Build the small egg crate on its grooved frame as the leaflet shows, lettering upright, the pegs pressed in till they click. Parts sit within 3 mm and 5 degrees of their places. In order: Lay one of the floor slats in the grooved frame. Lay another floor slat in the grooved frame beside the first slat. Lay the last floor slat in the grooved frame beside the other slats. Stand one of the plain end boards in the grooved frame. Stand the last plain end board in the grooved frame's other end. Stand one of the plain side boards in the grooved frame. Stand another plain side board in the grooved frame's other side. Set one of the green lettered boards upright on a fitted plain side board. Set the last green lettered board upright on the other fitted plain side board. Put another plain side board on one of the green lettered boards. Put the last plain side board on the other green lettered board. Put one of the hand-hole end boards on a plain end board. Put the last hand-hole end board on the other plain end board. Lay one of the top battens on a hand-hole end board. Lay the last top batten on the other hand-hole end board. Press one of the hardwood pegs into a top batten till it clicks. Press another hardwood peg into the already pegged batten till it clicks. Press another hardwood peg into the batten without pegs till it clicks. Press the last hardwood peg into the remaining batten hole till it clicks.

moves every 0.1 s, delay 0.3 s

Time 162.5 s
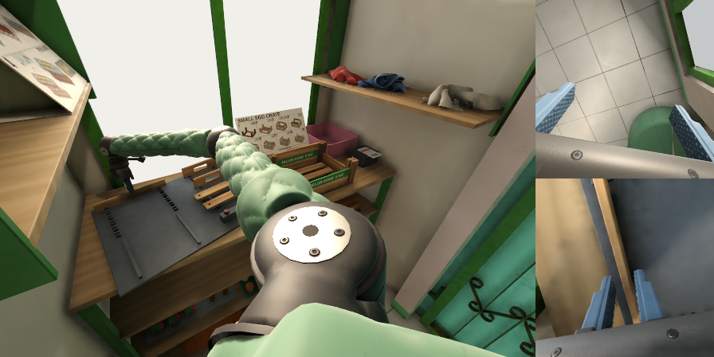C534 R352657445500600500566500425023e472579407 L371657144489598486507514599110e439590042 E428534

R501502499
hold
hold
R501498500500499500477
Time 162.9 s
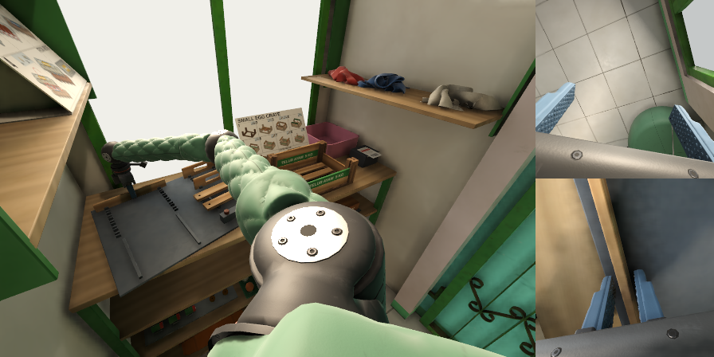C534 R352662445500600500566500425023e471582406 L371657144489598486507514599110e439590042 E428534

hold
R501499499500500500500
hold
hold
hold
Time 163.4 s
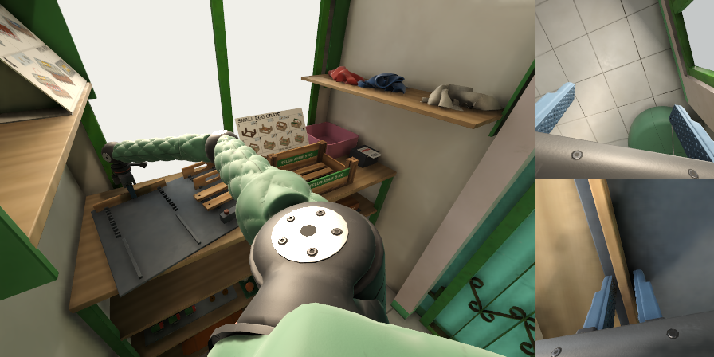C534 R352662445500600500566500425011e471582406 L371657144489598486507514599110e439590042 E428534

R501487500
R501473500
R502458500e497483502
R503449499
R509441499
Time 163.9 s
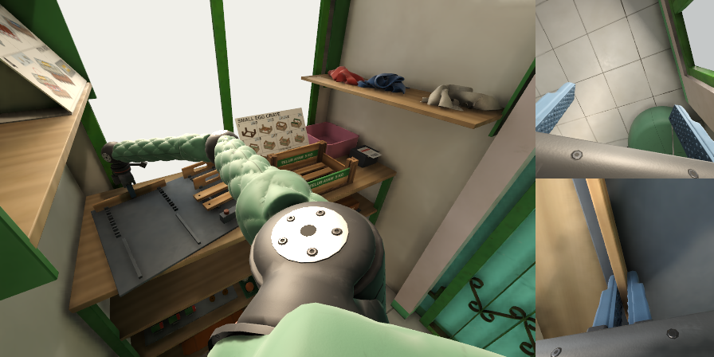C534 R352660445500600500566500425008e471581406 L371657144489598486507514599110e439590042 E428534

R519439501
R534447503500501500500
R548457504e542483513
R559474506499502500500e550487513
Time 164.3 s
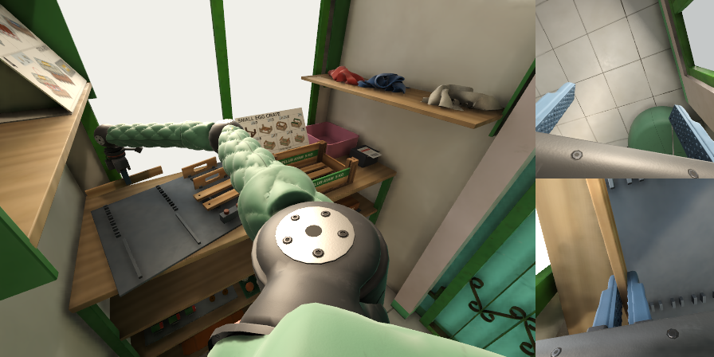C534 R354640444500600500566500425008e476573409 L371657144489598486507514599110e439590042 E428534

R564487506
R566496505499502499500
R567498505
R566500505499502499500
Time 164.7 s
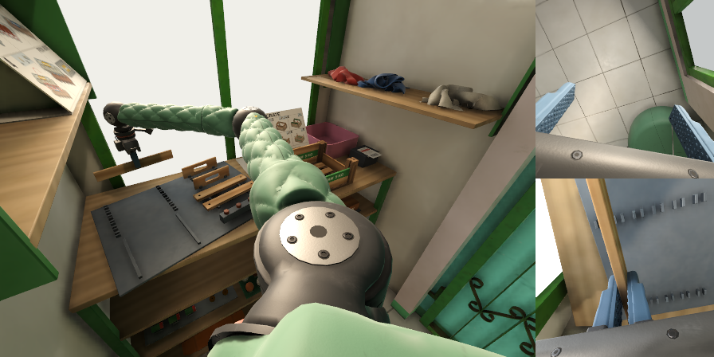C534 R369623446499600501565501424008e496565415 L371657144489599487507514599110e439590042 E428534

R566499506500502500500e556491499
R568499505500502500500
R568498505499502500500
R568499505499503499500
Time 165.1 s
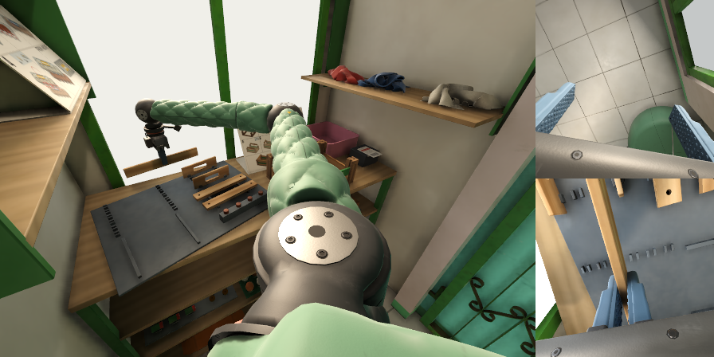C534 R399621448500600500563500422008e522563417 L371656144489598486507514599110e438590042 E428534

R565498505
R566498505500502500500
R564498504500502500500
R566498505500503500500
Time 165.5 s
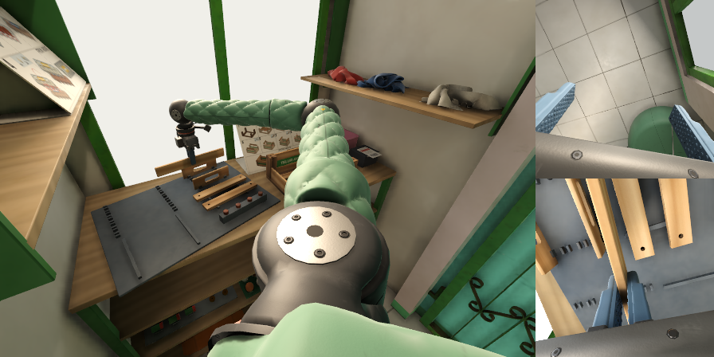C534 R428622451500600500560500420008e549560414 L370657144489598486507514599110e438591042 E428534

R568498505e548492479
R566497505500502500500e546493477
R566498505500502500500e545493475
R565498505500502499500
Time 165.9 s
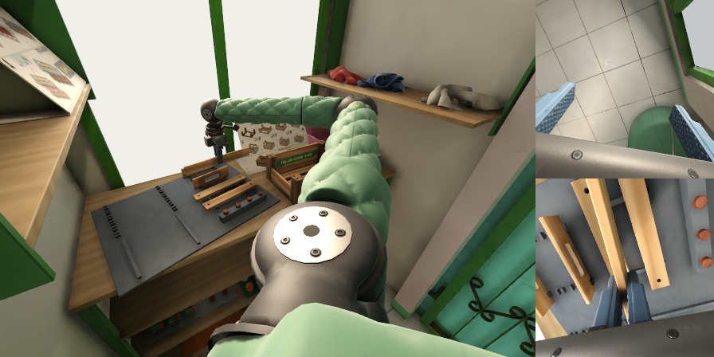C534 R456622454500600501558501418008e573554406 L370657144489598486507514599110e437591042 E428534

R565498504500503499500
R566498504e539492471
R565498505500502500500e536494471
R567498506500502500500e534493470
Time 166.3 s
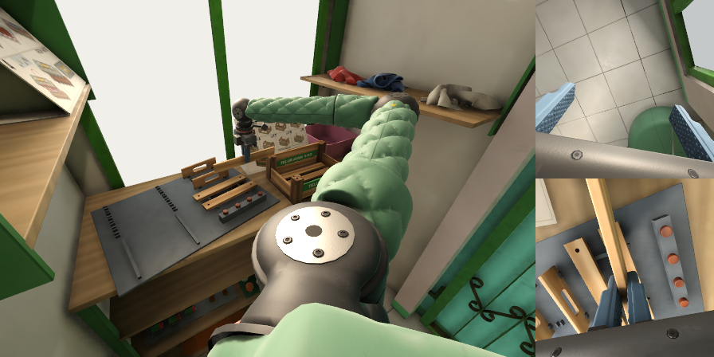C534 R484622456500600501555501417008e593551394 L370657144489598486507514599110e437592042 E428534

R566498505500502500500e531492470
R567498504500502500500e530494469
R565498504500502500500e527497471
R562498505500502500500e523499474
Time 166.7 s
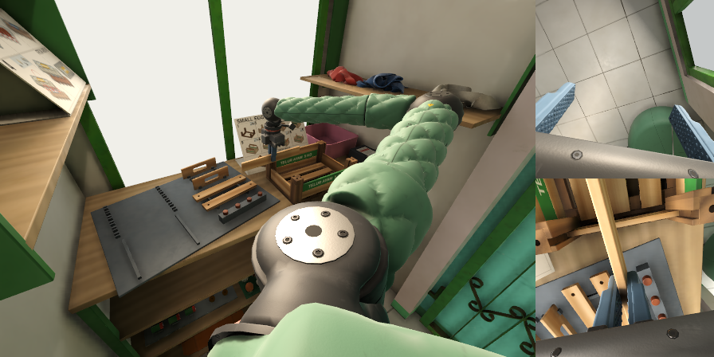C534 R512622459500600500552500415008e609547381 L369657144489598486507514599110e437592043 E428534

R560499505e521497474
R551501503500501499500e516497479
R540502502e512499484
R528504502500501500500
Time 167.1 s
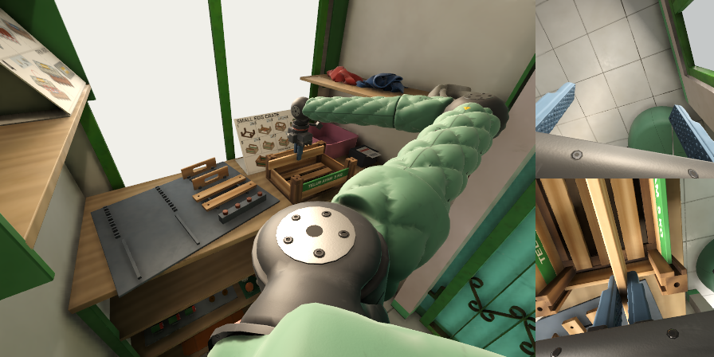C534 R540622461500600500550500413008e622546367 L369657145489598486507514599110e436592043 E428534

R517506501
R508503499
hold
hold
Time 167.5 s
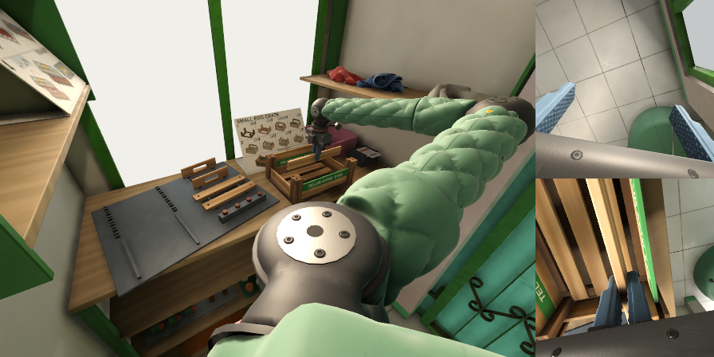C534 R558624463500600500549500413008e627545360 L369657145489598486507514599110e436592043 E428534

hold
hold
hold
R500498499
hold
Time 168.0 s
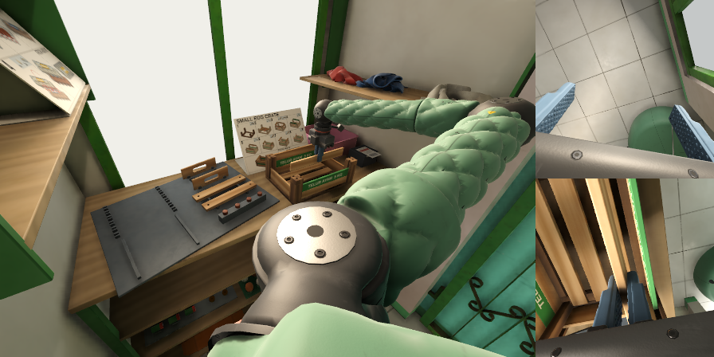C534 R560625463500600500549500413008e627545359 L369657145489598486507514599110e436592043 E428534

R500498498
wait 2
R512498495501500499500
R522499491501500498500
R525500490501500498500
R522502491
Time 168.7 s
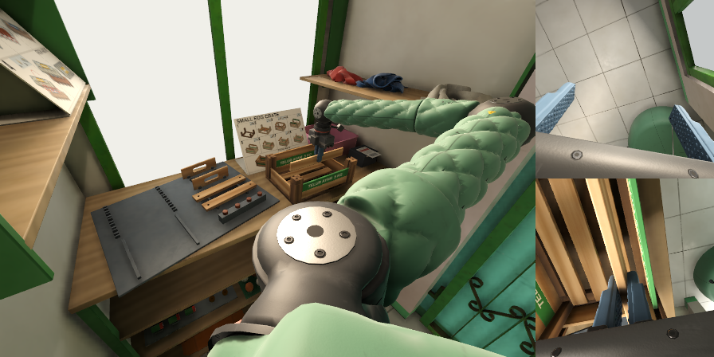C534 R559625462500600500549500413008e627545360 L369657145489598486507514599110e436592043 E428534

R515505494501500499500
R507507497e503504496
R503507498e501504499
R501506498e500505501
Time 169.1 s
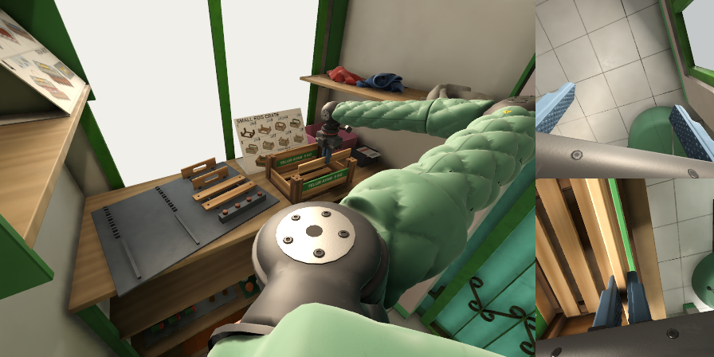C534 R569626459502600501549500413008e631543354 L369657145489598486507514599110e436592043 E428534

R500505498e500504501
R500503498e500500500
R500501498500500501500e500501500
R500501499
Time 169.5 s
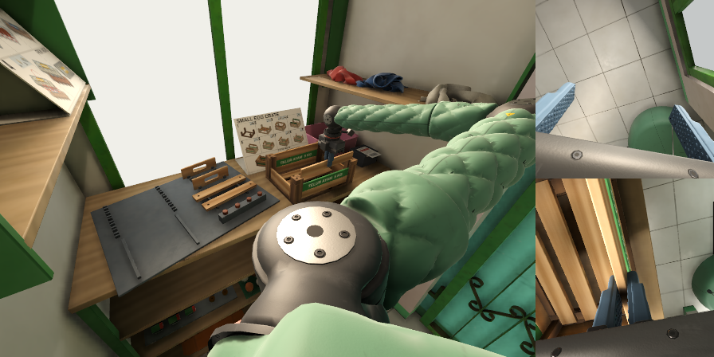C534 R570630458503600502549500413008e632545353 L369657145489598486507514599110e436592043 E428534

R500501499499500502500
R500501499499500502500
R500500499
R500499499500500501500
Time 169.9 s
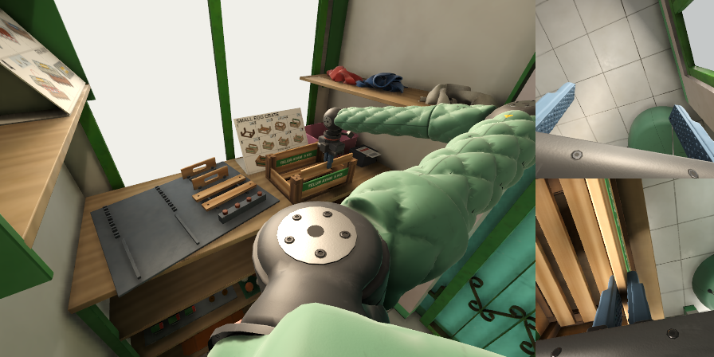C534 R570631458502600502548500413008e632545353 L369657145489598486507514599110e436592043 E428534

hold
hold
R501506499
R502514499
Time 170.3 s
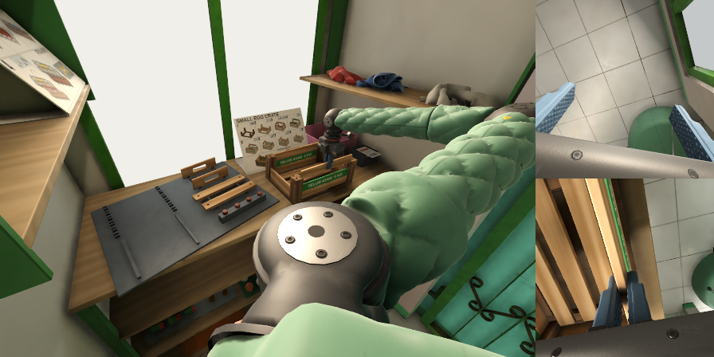C534 R570632458500600501549500413008e632546353 L369657145489598486507514599110e436592043 E428534

R502516500
R501513500
R501509499
R500504499500500500514
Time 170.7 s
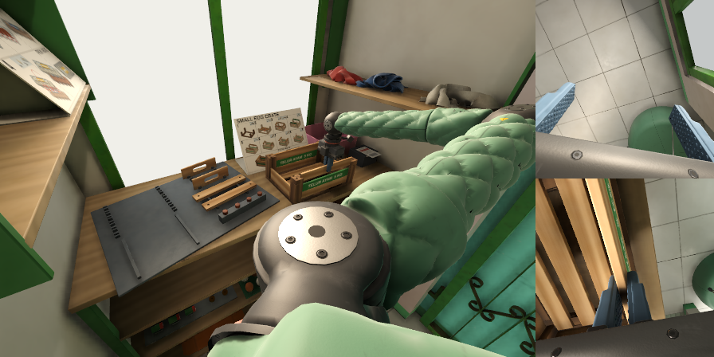C534 R571637459500600500549500413008e632547354 L369657145489598486507514599110e436592043 E428534

R501501499
hold
hold
hold
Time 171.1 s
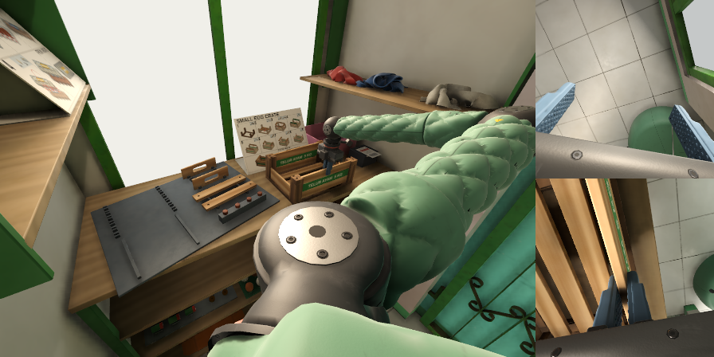C534 R571640459500600500549500413008e631548355 L369657145489598486507514599110e436592043 E428534

R500498498
hold
hold
hold
R500484499e502500497
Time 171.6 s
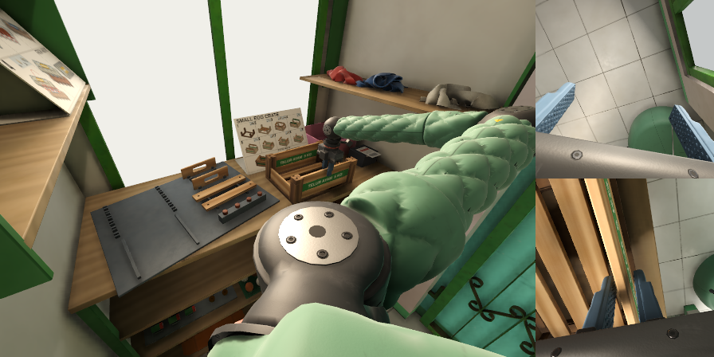C534 R571641459500600500549500413022e631548355 L369657145489598486507514599110e436592043 E428534

R498469499500499500518
R487461500
R473463502
R455473505500499500500
R442486507500498500500e479501530
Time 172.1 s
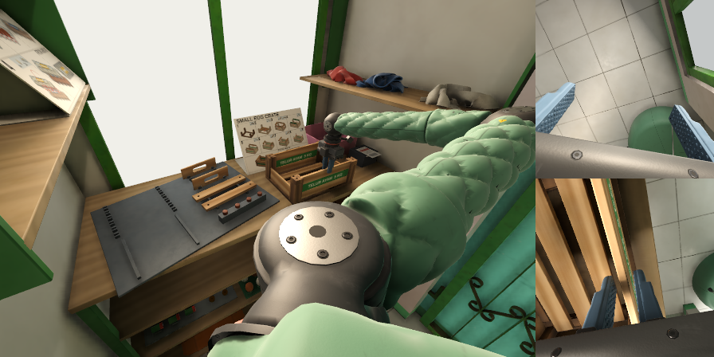C534 R570635459500600500549500413031e632548353 L369657145489598486507514599110e436592043 E428534

R437495508500497500500e475505534
R438498507500497500500e472504535
R437498506500497500500e469505536
R437497506500497501500e467508536
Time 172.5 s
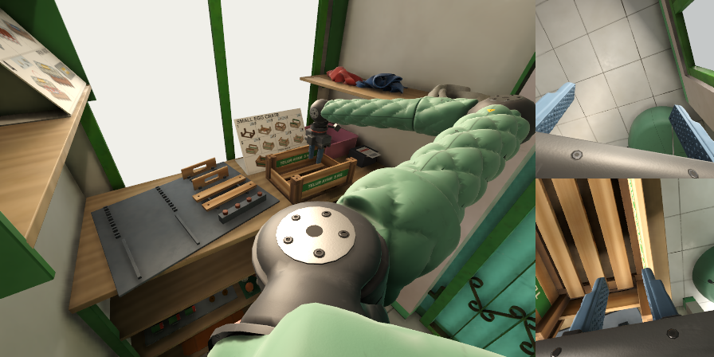C534 R556624461500600500550500414040e626545362 L369657145489598486507514599110e436593043 E428534

R438498506500497501500e465507535
R436498507500497500500e461507536
R437498507500497500500e459510535
R436498507500497500500
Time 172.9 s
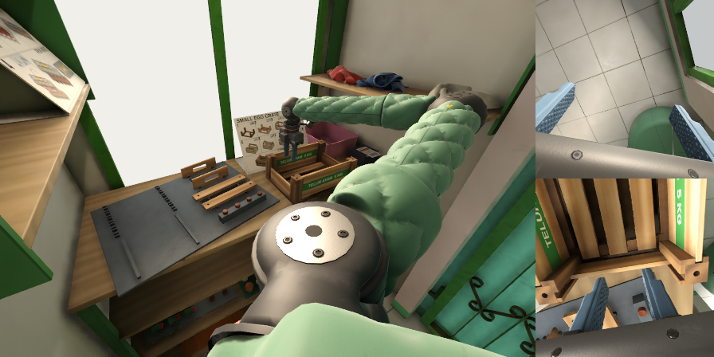C534 R525623464500600500555500416040e613547377 L369657144489598486507514599110e436592043 E428534

R437498506501497500500
R438498506501497501500
R438498506500497501500
R436497507500497500500
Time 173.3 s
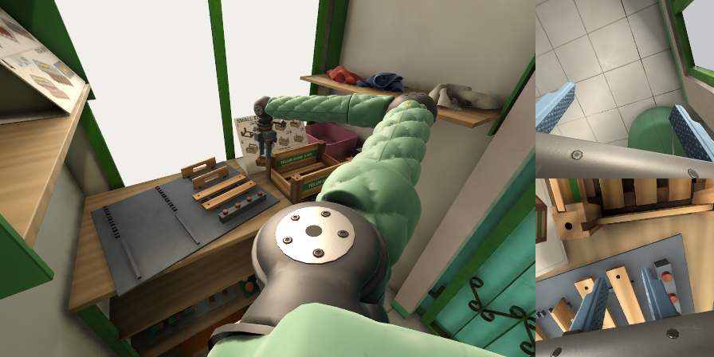C534 R497623468500600499558499419040e596550392 L369657144489598486507515599110e437592042 E428534

R437498507501497500500
R438499507501497500500
R439501506501497500500
R443505505
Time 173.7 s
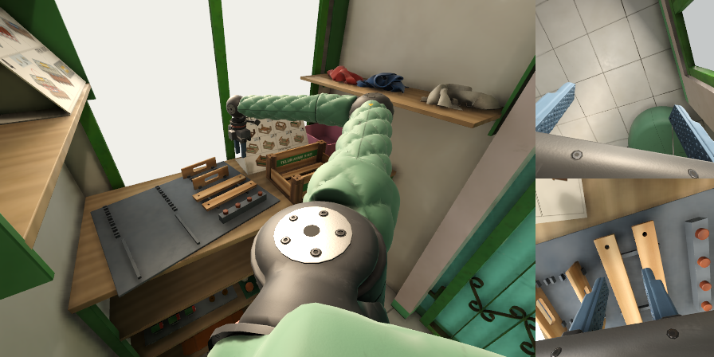C534 R473623471500600499561499421040e575554404 L370657144489598486507514599110e437591042 E428534

R455512504500498501500
R468517503
R483518502
R493515500501500500500
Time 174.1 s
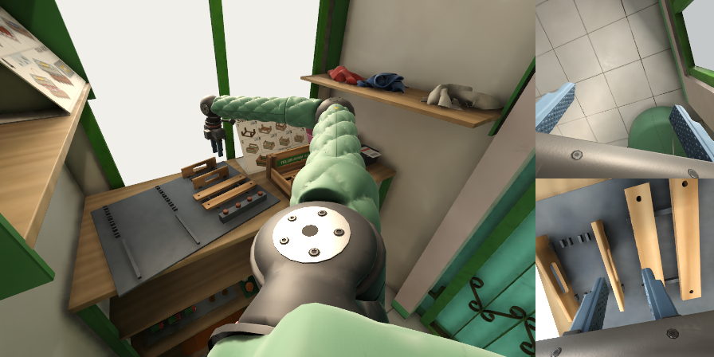C534 R447624474501600500565500424040e553559412 L370657144489598486507515599110e437591042 E428534

R500508499
R500501498
hold
hold
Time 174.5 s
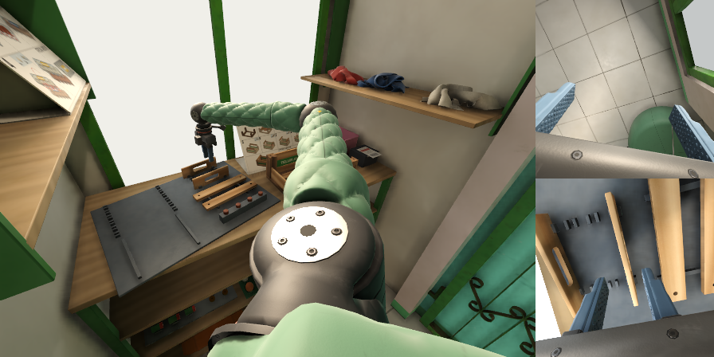C534 R435633476500600500566499425040e544562414 L370657144489598486507515599110e438591042 E428534

R500511499500500500483e493501502
R500525499e491502502
R501535499
R502537500
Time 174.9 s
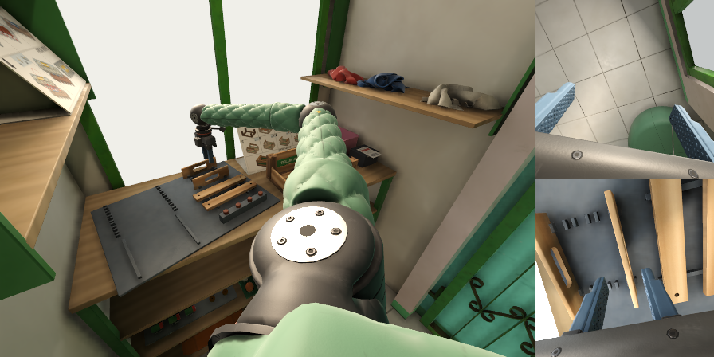C534 R434634476500600500566500425040e544562415 L370657144489598486507514599110e438591042 E428534

R501534500
R500529499
R501523498
R501518498
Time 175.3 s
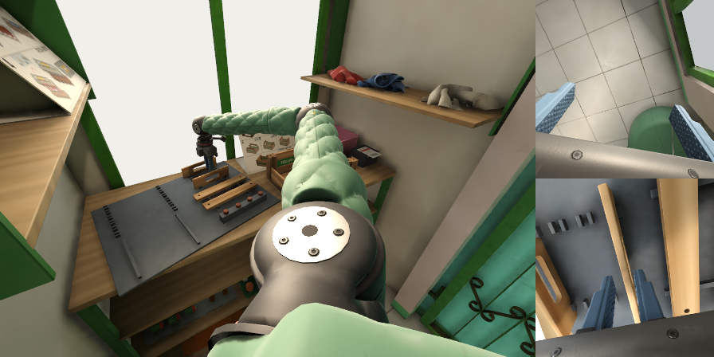C534 R435648476501600500566499425023e541564415 L370657144489598486507514599110e438591042 E428534

R501511499
R501505499
R501501499
hold
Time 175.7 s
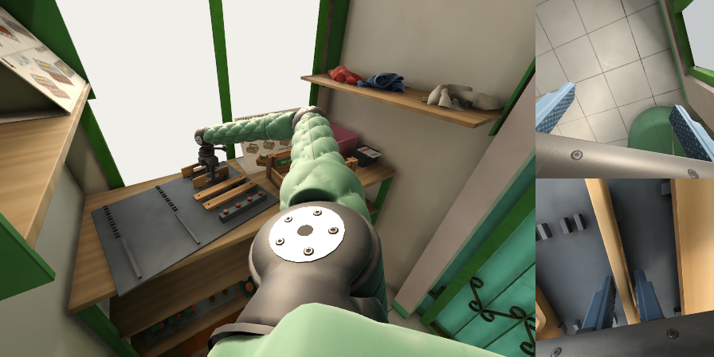C534 R434659476500600500566499425023e539566415 L370657144489598486507514599110e438591042 E428534

R500498499501500500477
hold
hold
R501498499
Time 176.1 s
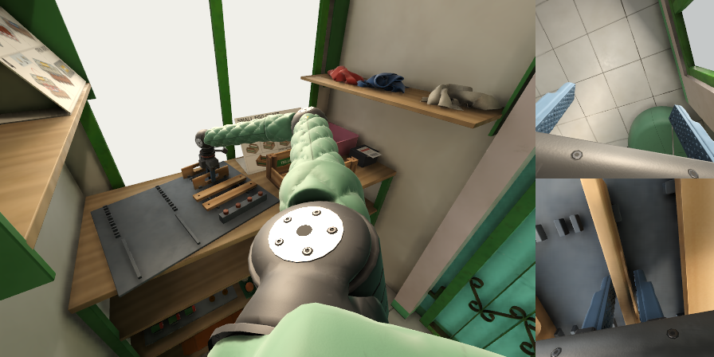C534 R434661476500600500566500425023e538567415 L370657144489598486507514599110e438591042 E428534

hold
hold
hold
hold
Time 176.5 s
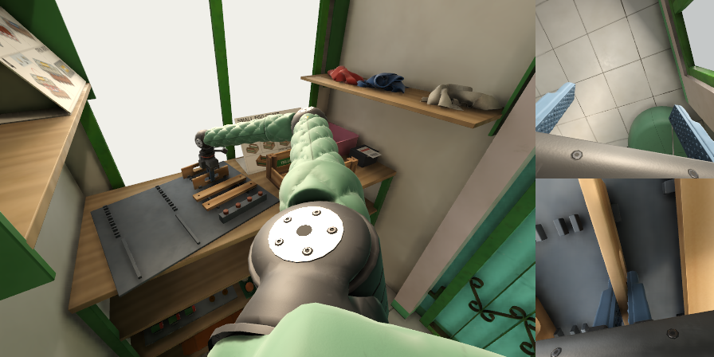C534 R434661476500600500566500425008e538567415 L370657144489598486507514599110e438591042 E428534

R501498499
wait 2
R501486499
R501472499
R501458499
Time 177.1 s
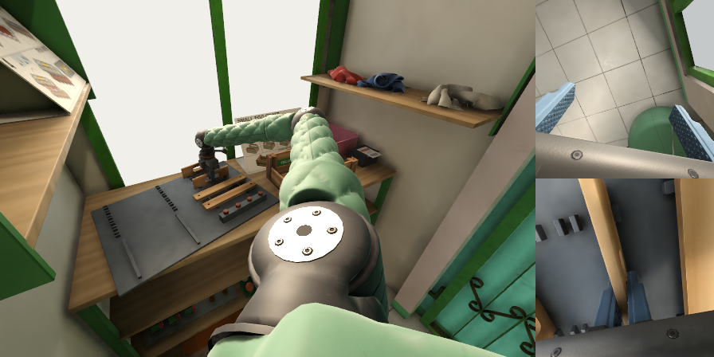C534 R434661476500600500566500425008e538567415 L370657144489598486507514599110e438591042 E428534

R502449499
R507442499500501500500
R515439501500503500500
R531448504500508501500
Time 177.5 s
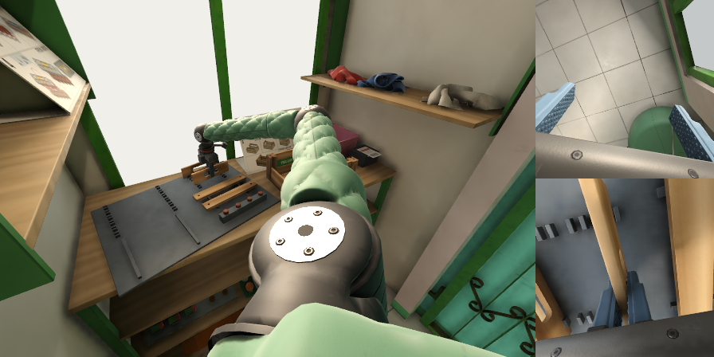C534 R435652476500600501566500425008e541565415 L370657144489598486507514599110e438591042 E428534

R546461507500512501500
R558475510500515501500
R562487511500518500500
R564495511501520500500e540494486
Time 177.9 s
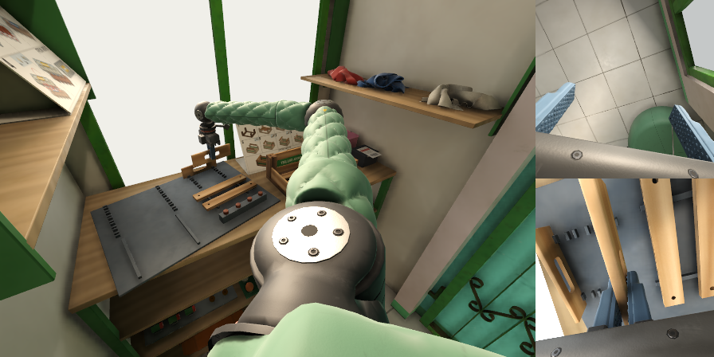C534 R442629477500600501561501421008e551560413 L370657144489598486507514599110e438591042 E428534

R564497510501521500500e540496484
R564498510501521500500e536495484
R562498510501521500500e534493483
R563499510501522500500
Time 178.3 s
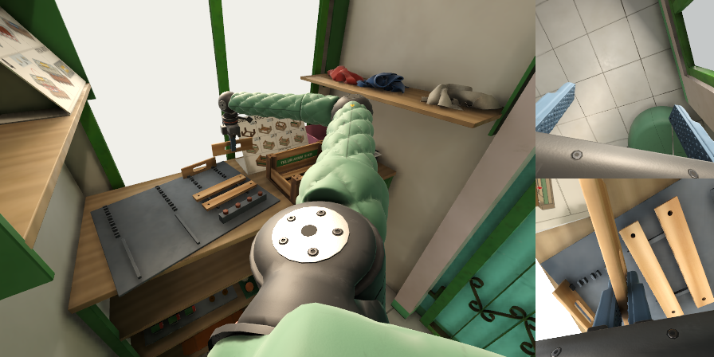C534 R467622482499600502539502408008e569555407 L370657144489598486507514599110e437591042 E428534

R561497509501522500500
R560498509500522499500
R561498510501522500500e524495484
R559498510501521500500e522498485
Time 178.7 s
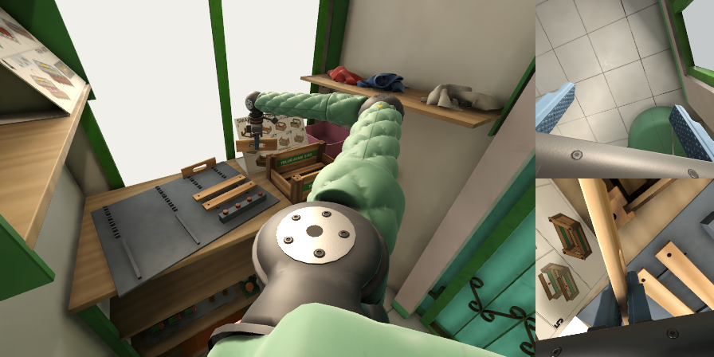C534 R494623487500600504507504400008e586553399 L370657144489598486507514599110e437592042 E428534

R562498510501522499500
R561497510501522499500
R561499509501522499500
R562497509501522500500e516498487
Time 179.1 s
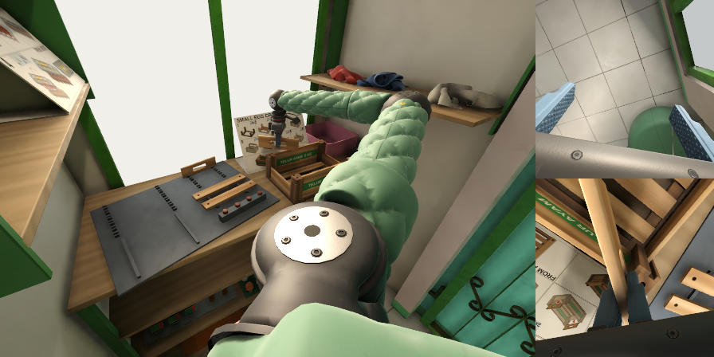C534 R520622492501600504475504403008e597550391 L369657144489599486507514599110e437591042 E428534

R564497510501521500500e515500487
R564498510501520499500e512500489
R564498510501520498500
R561498510501518499500
